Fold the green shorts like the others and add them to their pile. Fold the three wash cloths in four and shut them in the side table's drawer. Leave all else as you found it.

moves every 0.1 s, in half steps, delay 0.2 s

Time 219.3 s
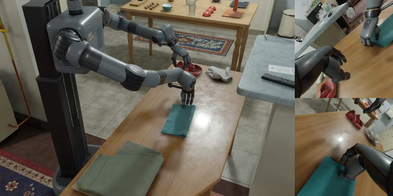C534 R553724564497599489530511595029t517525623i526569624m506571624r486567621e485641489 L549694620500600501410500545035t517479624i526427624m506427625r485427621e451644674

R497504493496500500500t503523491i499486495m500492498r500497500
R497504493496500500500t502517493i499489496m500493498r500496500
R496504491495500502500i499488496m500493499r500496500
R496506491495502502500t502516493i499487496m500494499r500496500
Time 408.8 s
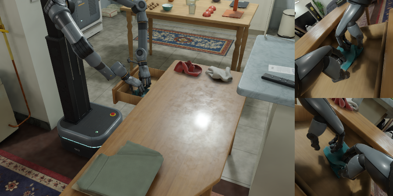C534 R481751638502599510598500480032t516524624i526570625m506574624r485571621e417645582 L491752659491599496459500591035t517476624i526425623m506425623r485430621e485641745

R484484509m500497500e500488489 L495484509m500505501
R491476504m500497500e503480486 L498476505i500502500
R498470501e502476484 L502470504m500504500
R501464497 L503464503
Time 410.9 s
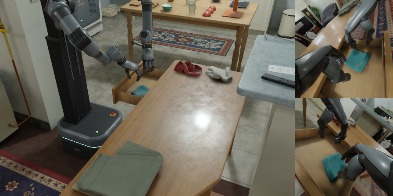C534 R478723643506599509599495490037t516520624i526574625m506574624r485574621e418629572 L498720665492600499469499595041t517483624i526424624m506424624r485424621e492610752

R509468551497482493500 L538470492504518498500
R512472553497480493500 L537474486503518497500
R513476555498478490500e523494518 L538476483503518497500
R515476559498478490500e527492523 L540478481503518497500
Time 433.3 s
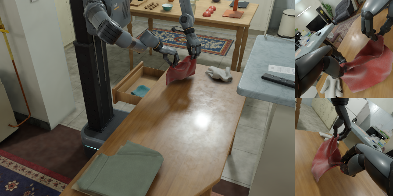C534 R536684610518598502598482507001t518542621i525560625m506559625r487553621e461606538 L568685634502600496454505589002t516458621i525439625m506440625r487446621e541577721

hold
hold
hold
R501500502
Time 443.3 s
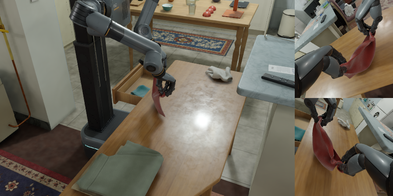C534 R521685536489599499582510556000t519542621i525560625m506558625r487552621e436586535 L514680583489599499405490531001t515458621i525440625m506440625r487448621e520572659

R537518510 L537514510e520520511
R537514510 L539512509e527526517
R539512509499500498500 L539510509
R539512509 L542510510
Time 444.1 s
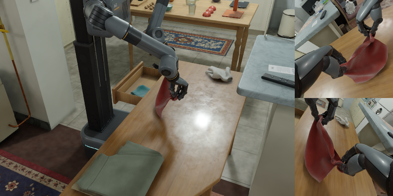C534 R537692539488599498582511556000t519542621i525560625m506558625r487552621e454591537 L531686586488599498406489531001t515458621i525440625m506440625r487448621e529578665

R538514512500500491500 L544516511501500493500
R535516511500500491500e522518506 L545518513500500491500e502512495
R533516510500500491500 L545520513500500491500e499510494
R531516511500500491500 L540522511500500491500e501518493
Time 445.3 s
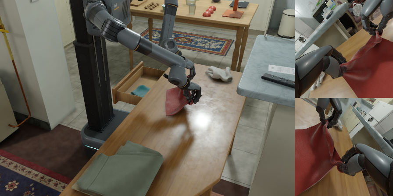C534 R558703545508600501582493557000t519543621i525560625m506558625r487552621e465606540 L558700592508600501405507530001t515458621i525440625m506440625r487448621e534592667

R513522505500500491500 L518530505500500491500i498522491e507548506
R509516505499500494500 L513522505499500494500
R504510505 L506512504
L503502501499500498500
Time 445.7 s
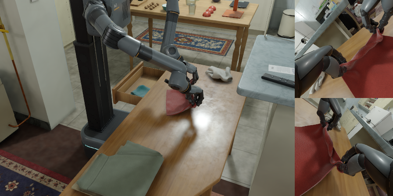C534 R562709546516599502581486556000t519543621i525561625m506558625r487552621e465615540 L564708594516599503406514530001t514458621i525440625m506440625r487448621e536604669

hold
L499502503
hold
hold
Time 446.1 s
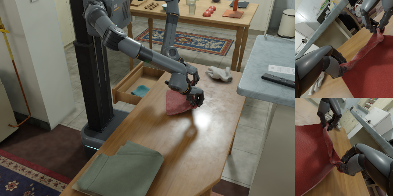C534 R563710546517599502581485556000t519543621i525561625m506558625r487552621e465616541 L564709594517599502406515530001t514458621i525440625m506440625r487448621e536605669

R499500503
R495500504501500497500 L495498504
R492500506501502497500 L492498506499502498500
R486498508501502497500 L486496508500504496500
R482498510500504496500 L481496511500504496500
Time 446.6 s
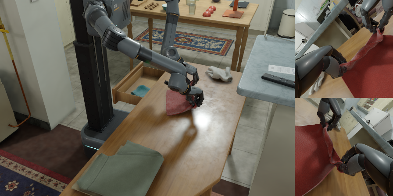C534 R562710546518598503581484556000t519543621i525561625m506558625r487552621e464616540 L563709594517598502406516531001t514458621i525440625m506440625r487448621e537604669

R479500511500504496500 L477498512500504496500
R476500510500504496500e464502487 L475500513500504496500
R474500511502504495500e464506487 L475500513501504493500
R474500511501504493500 L474500511502504495500
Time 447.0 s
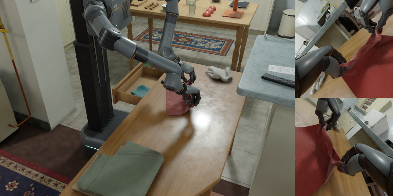C534 R558710548521598502582481554000t519543621i525561625m506559625r487552621e461614538 L559708596520598502408519534001t515458621i525440625m506440625r487448621e537603669

R474500511499504494500 L473502512500504496500
R475502513500504496500 L473502512499504494500e502514504
R475504513502504495500 L471506513501504493500e505526511
R473508512501504493500 L471510513501504493500e501528502
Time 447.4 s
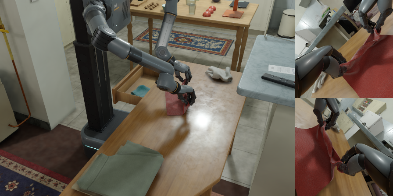C534 R553710550525597502583477551000t519543621i525561625m506559625r487552621e454613536 L554708598525597502410522537001t515458621i525440625m506440625r487448621e536603669

R472512510499504494500 L472512510499504494500e499528503
R474512509499504494500 L469512509500504496500e501532506
R474512511501504493500 L471512508499504494500e498532501
R474514511501504493500 L470516511499504494500e496538500
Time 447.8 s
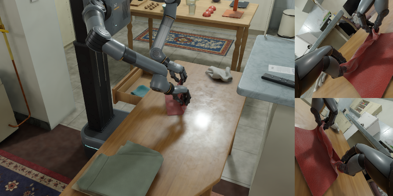C534 R547711552530595502583473549000t519543621i525561625m506559625r487552621e448614534 L548710600529596501412527539001t515457621i525440625m506440625r487448621e537608671

R474512509499504494500 L469516509499504494500m500512494e495544504
R472512510499502494500 L466516508499502494500e493548505
R472516510501502493500 L466520508499502494500e492552506
R475516507501504493500 L470520507499504494500e490550507
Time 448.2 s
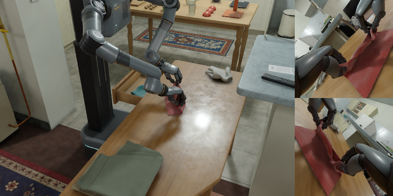C534 R541715553534594501583469546000t519543621i525561625m506559626r487552621e441617534 L541713601534594501414531542001t515457621i525439625m506440625r487448621e537615672

R484516507499504494500 L480520504499504494500e489544505
R492514506499502494500 L488520503500502496500e489536500
R498514505 L496520502500502496500e489530500
R501512502499500498500 L498518501e491528504
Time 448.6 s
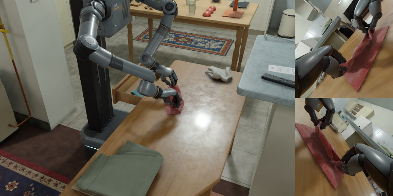C534 R537718554540592500582464544000t519543621i525561625m506559626r487552621e432625535 L536718602539592500417535543001t515457621i525439626m506440625r487448621e535627674

R503508503499500498500 L499514503499500498500e492526506
R502508504 L499510503e493522505
L501506502
hold
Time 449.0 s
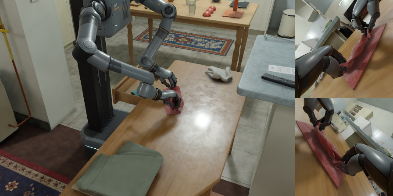C534 R537720554541591500582463544000t519543621i525561625m506559626r487552621e431628536 L535721602540592500418536544001t515457621i525439626m506440625r487448621e534632676

R501502502
hold
hold
R502502504 L495496504499498498500e496510500
R502504505 L489492505499496498500e495516504
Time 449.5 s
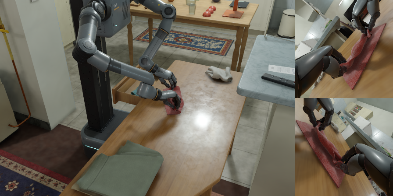C534 R537720554541591500582463544000t519543621i525561625m506559626r487552621e431628536 L535721602540592500418536544001t515457621i525439626m506440625r487448621e534633676

L485492505500494500500e491522504
R502502505 L485494505500492500500e490522502
L483498505500490500500
R502502505 L483504505500492500500
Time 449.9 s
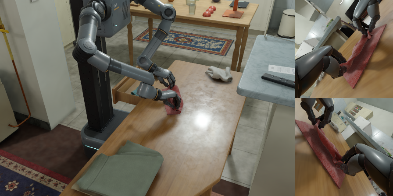C534 R537721555541591500582463544000t519543621i525561625m506559626r487552621e431628536 L532719603541591502416537540001t515457621i525439626m506440625r487448621e533636678

L484508503500494500500
L486508504500494500500
L493506503
hold
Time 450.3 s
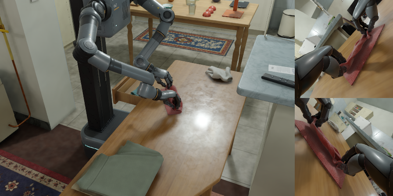C534 R537721555541591500582463544000t519543621i525561625m506559626r487552621e431628536 L529720603541591504414537535001t515457621i525439626m506440625r487448621e531640677

hold
hold
R500502500501498502500t502522490i498480492m500488495 L499500503499500503500t506478490i498521492m500511495
R497502499501496506500t500510496i499487495m500493496r500504500 L498502505498502505500t504490496i499513495m500507497r500497501
R499502498501494508500t499493501i500499498m500501498r499510500 L497502508497506508500t502506501i500502498m500500498r499491501
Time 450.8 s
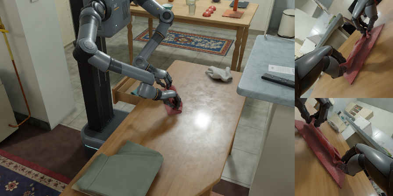C534 R537721555540592501582464545000t519543621i525561625m506559626r487552621e431628536 L528720603540592504414536535001t515457621i525439626m506440625r487448621e530640677

R498500496502492510500t498491502i500499499m500500498r499508500 L497502508499508512500t502509502i500501499m500500499r499492500
R496500495502488514500t498483503i500505499m500506499r499508499 L497500508497508514500t502515502i500495499m500494499r499489500
R495500493503488516500t498488502i500503500m500503500r500504500 L494500507496508515500t501510502i500498500m500497500r500496500
R497500493503488516500t500488501i501509500m500508500r499508500 L494500507495508513500t501513501i501492499m500493500r499493500
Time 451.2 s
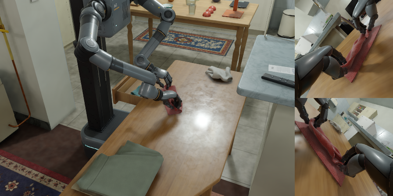C534 R536721554533594504581469550010t517534623i525561624m506561624r486560621e434625535 L527721604533595500413530539011t517467623i525438625m506439624r486439621e533638680

R496498495502488514500t500498500i500502500m500502500r500504500 L495500509495508513500t500503500i500497500m500498500r500498500
R494498492502488514500t501497500i501506500m500505500r499507500 L493500510494508516500t499504500i501494500m500494500r499494500
R493500490502488514500i500503500 L489500509496508515500
R491500489501490513500t500498500 L487502510497506512500t499501500i500498500m500497500e507490512
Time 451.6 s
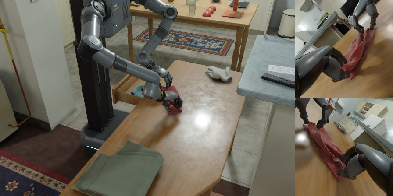C534 R534721553523597508580476555025t517525624i525567624m506567624r486566621e437624535 L526721605524597496412524542026t518476624i525432624m506434624r486434621e536637684

R488500488501492508500r500501500 L487504510497504508500e504494505
R486502489501496506500 L484504509498502505500
R484504488 L482504510
R484500488500500500500i500499500 L482504510
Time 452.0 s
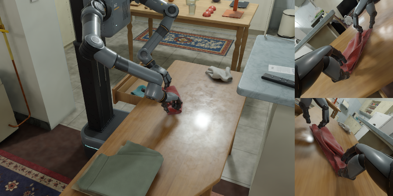C534 R531721549514598511578482561030t517524624i526571624m506570624r485570621e439623535 L522721607516598492413518545030t517477624i526430625m506430624r485430621e538635688

R484500488 L482502510
R486494489 L484494507
R487488490 L486486508
R490478493 L490474507
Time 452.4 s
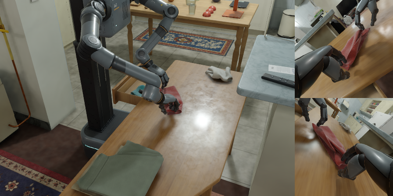C534 R528721546514598511578482561030t517524624i526570624m506570624r485570621e436623534 L518721609515598492413517545030t517477624i526430624m506430624r485430621e537636689

R491468495e489474496 L493464505e507482497
R495464498 L495462504e508478494
R497464499 L497464503
R501470502 L499470503
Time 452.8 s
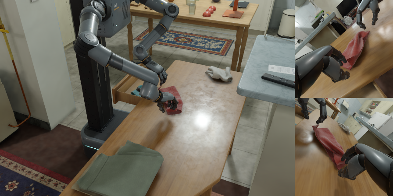C534 R526716545514598510577482561030t517524624i526570624m506570624r485570621e434619534 L516715609515598492413517545030t517477624i526430624m506430624r485430621e538634689

R503474501 L501478502
R501486502 L501488502
hold
hold
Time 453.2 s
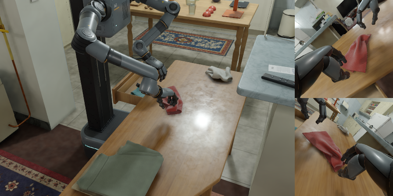C534 R526710545514598511578482561030t517524624i526570624m506570624r485570621e432615533 L516709610515598492413517545030t517477624i526430624m506430624r485430621e540631690

hold
hold
Re484518503
Re478534505
Re475540507
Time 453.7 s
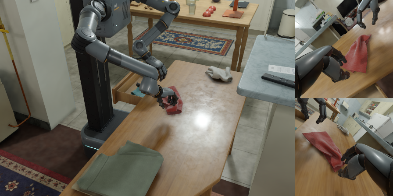C534 R526710545514598511577482561030t517524624i526570624m506570624r485570621e432614533 L516709610515598492413517545030t517477624i526430624m506430624r485430621e540631690

R502500504e474542509
Re474544511
Re475544513
Re474548516
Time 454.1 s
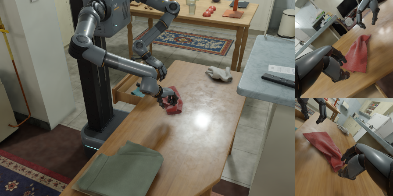C534 R526710545514598511577482561030t517524624i526570624m506570624r485570621e427622534 L516709609515598492413517545030t517477624i526430624m506430624r485430621e540631690

Re476552519
R500500504500502500500t500495500i500505500m500505500r500504500e479542518 L505500502500504500500t500505500i500495500m500495500r500496500
R497498514500508500500t500493500i501507500m500507500r499507500e478516510 L513500505500512500500t500507500i501493500m500493500r499493500
R493496525500516500500 L523500507498518501500
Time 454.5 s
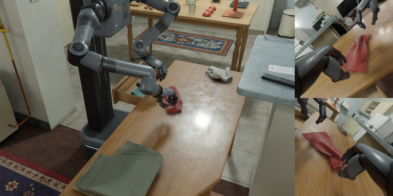C534 R526710545514598511578482560030t517524624i526570624m506570624r485570621e422632537 L516709609515599492413517546030t517477624i526430624m506430624r485430621e540631690

R488496533501524502500 L533500510499524503500
R487496541501528502500 L538500512499530503500
R485498546501532502500 L542500512499534503500e518452542
R486496552503532501500e462498508 L545500513499538503500e514450542
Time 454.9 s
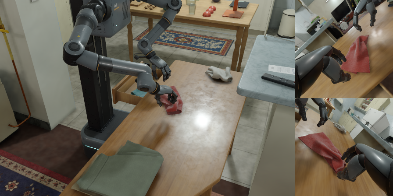C534 R524709550514599509585483549043t517517624i526576624m506577625r485577621e417631538 L522709611513599490420517558043t516483624i526423625m506423624r485423621e543626695

R488496558504532498500e451540528 L546498510497538503500e512454543
R488498558502534499500 L543498509497538503500
R488498553503534501500 L540500511498538505500
R490498548503536501500 L537500510498538505500
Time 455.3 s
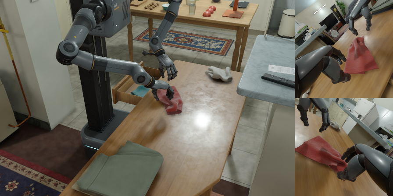C534 R521708562516598507595482524043t517517624i526577624m506577624r485577621e406637543 L532709613508599485442516580044t516483624i526423625m506423624r485423621e546614707

R492500547500536500500 L536500508497538503500
R494500546500534500500 L534500509497538503500
R495500548501534502500 L532500508499538503500
R494502551501534502500 L529500507499538503500
